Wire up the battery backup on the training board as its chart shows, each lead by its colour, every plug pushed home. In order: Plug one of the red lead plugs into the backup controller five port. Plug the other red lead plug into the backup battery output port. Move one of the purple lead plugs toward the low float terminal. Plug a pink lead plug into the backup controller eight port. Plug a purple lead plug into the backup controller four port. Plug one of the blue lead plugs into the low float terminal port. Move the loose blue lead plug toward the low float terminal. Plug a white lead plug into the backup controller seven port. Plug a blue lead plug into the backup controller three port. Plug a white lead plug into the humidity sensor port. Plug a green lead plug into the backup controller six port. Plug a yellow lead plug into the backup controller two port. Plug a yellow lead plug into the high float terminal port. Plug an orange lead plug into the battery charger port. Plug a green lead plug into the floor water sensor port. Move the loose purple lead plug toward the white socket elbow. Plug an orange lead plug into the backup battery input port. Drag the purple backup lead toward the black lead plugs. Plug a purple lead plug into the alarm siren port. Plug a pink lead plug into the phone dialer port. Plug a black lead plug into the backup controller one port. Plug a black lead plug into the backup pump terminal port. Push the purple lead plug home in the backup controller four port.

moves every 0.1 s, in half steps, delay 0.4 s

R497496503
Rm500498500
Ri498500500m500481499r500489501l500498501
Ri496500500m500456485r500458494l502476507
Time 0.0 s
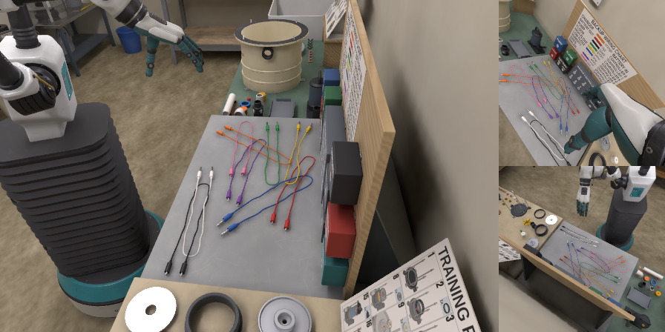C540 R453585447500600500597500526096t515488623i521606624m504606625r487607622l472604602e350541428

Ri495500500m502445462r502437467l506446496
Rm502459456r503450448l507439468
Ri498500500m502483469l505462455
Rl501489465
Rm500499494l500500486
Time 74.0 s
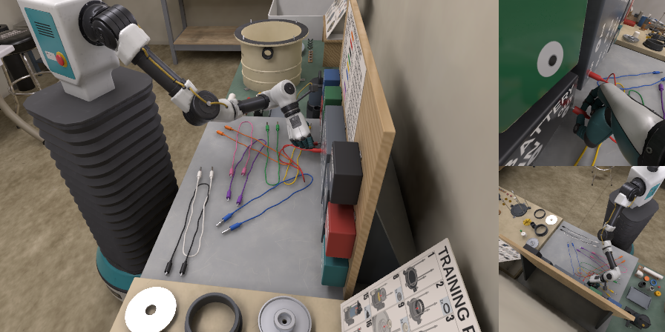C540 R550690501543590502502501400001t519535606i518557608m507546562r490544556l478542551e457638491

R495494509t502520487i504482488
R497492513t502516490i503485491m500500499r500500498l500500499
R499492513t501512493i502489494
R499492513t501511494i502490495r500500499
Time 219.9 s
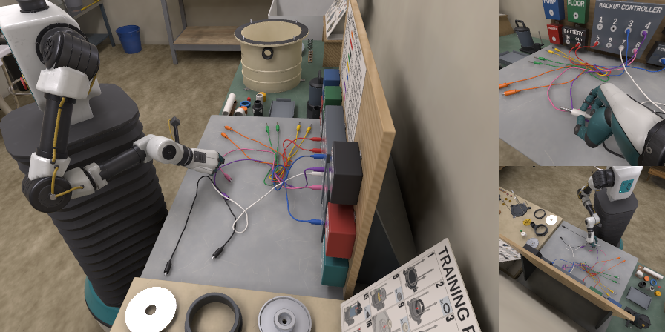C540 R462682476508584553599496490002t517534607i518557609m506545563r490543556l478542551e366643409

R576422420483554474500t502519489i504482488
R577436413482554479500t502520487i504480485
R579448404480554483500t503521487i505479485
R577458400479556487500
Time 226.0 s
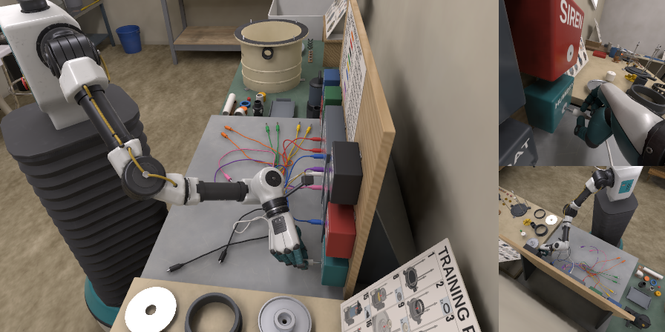C540 R528684374545584470486474405003t517533607i518557609m506545563r490543556l478542551e431634405

Rm500499507r500499504l501499505
Rm500500505
Rt500501499m500500504r500500502l500500503
Rr500500502l500500502
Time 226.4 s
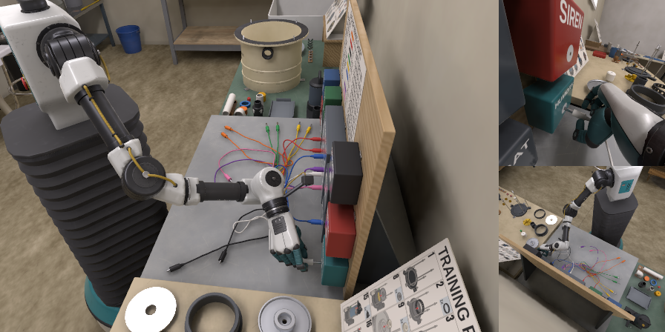C540 R528684374545584470486474405015t516526607i518567609m506544565r490542558l478541552e431634405

Rm500500501r500500502
R497496500r500500502
R496496502r500500502l501500501
R494494500
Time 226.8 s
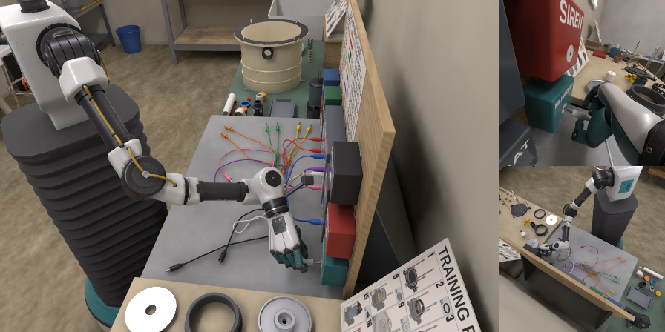C540 R528684374545584470486474405014t517526607i517568608m506543573r490541563l478540558e431634405

hold
R496496499l500499500
Rr500499501
hold
hold
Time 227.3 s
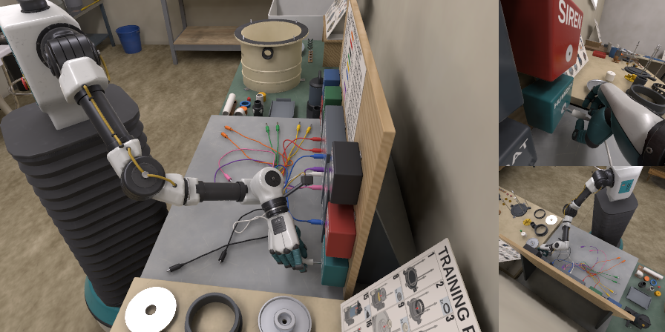C540 R528684374545584470486474405014t517527606i517568608m506543574r490541565l479540559e431634404

hold
hold
R497494503
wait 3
R497496500
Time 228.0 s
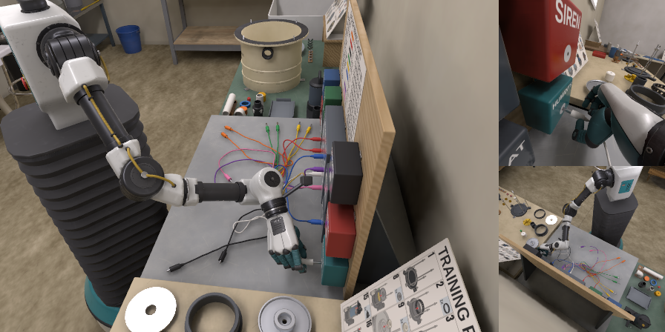C540 R527684374545584470486474405014t517527606i517568608m506543574r490540566l479539559e431634404

R496496499500500497500
R496496499498498496500
R498498499
R498498499
hold
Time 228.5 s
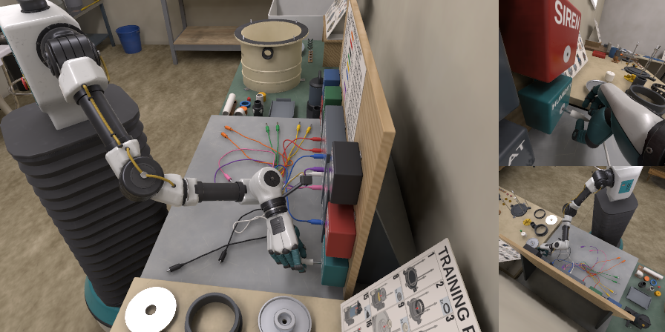C540 R527684374545584470486474405014t517527606i517568608m506543574r490540566l479539559e430634403

R499498502
hold
hold
hold
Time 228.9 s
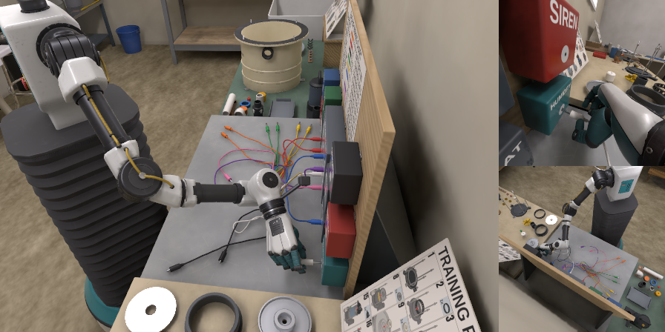C540 R527684373547583470486474405014t517527606i517568608m506543574r490540566l479539559e430633403

Rt500505500i500494499
hold
Rt501504500
Ri501495500
Rt500496500
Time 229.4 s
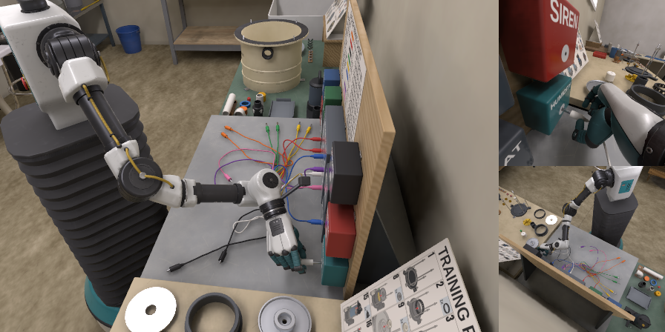C540 R527684373547583470486473405014t517527606i517568608m506543574r490540566l479539559e430634403

Rt500496500i501495500
Ri500495500
Ri500495500
Ri500495500
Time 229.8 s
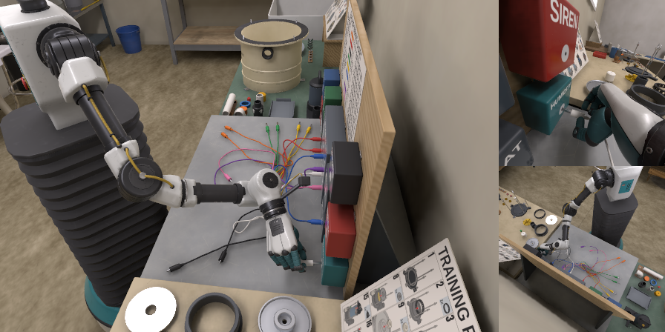C540 R527684373547583470486474405007t517531606i518562608m506543574r490540566l479539559e430634403

Ri500497500
Rt500506498i501496497m500500499r500500499
Rt500505500i500498500m500500501r500501500
Rt500502500i500499500
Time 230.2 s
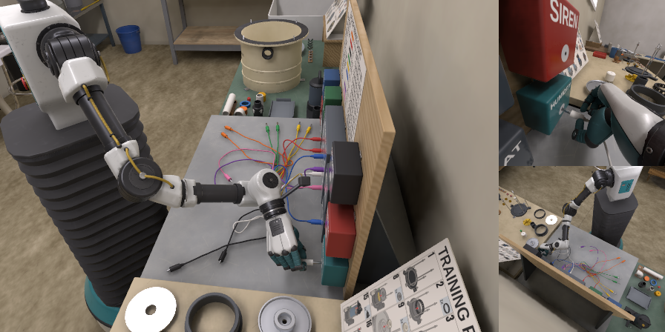C540 R527684373547583470486474405007t517527606i519556608m506543574r490540566l479539559e430634403

Rt501507496i502490494m500500499r500500498l500501499
Rt501515492i504483488m500500497r500500497l501500497
Rt502519489i505480484l501501497
R499496502m500500497r500500497
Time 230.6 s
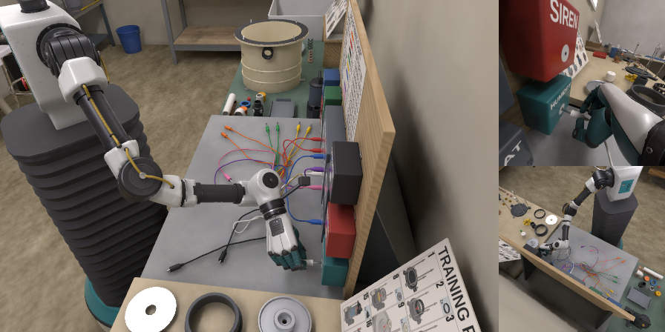C540 R527684373547583470486474405004t517529607i519554608m507543574r490540566l479539559e430634403

Rt502520486i505477482m500500497r500500497l501501498
Rm500500497l500500498
Rm500500497r500500497l500500498
hold
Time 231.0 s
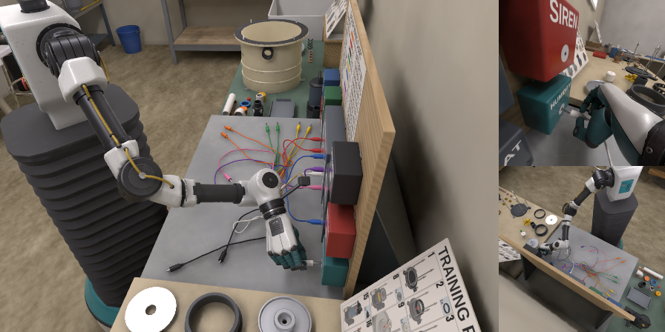C540 R527684373547583470486474405003t517531608i519555609m507543572r490540563l479539557e430634403

R499494502t503520485m500500497r500501497l500501498
R500488503
R504486501m500500497r500501498l500501498
R509488502
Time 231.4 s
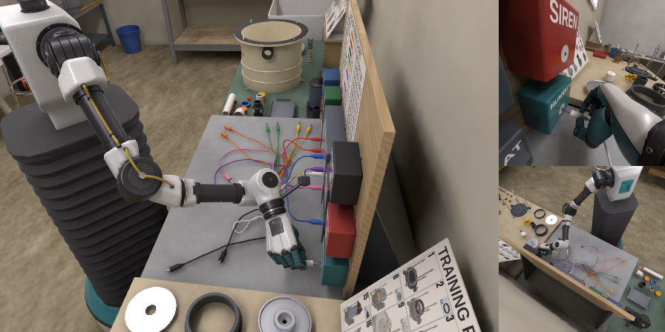C540 R527684373547583470486474405002t517531609i519554609m507543568r490540560l479540554e430633403

R514490502
R517494502t503521484i505478483m500501499r499501499l500501499
R520494502
R520494502
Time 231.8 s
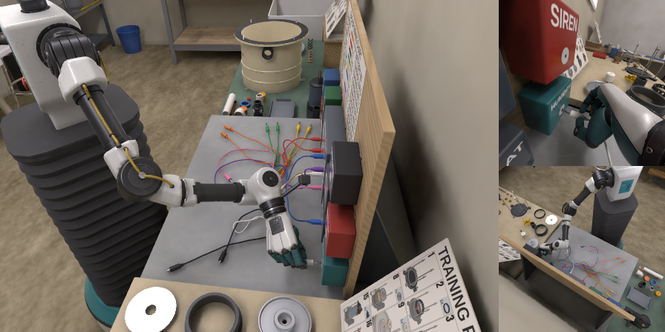C540 R527683373546583470486474405002t517531609i519554609m507543565r490541558l478541552e430633402

R521494503
R524494500
R526496501
R520498496500502500500t504522486i503486490m500501499r500501499
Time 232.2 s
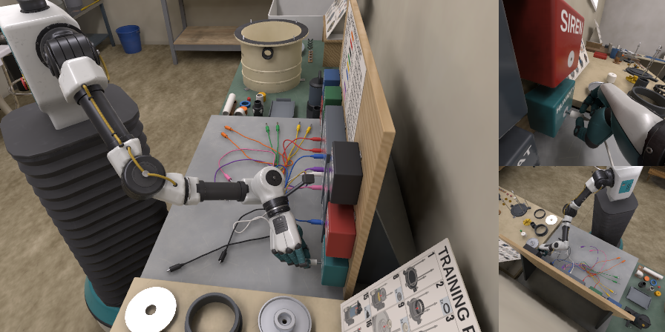C540 R530682373546584470486474405003t517531610i519554609m507544563r490542556l478542551e432634405

R511498499t503519490i502489492m500501500
R503496500i503488491r500501500
Rt504518490i503487490
Rt504518489i503487489
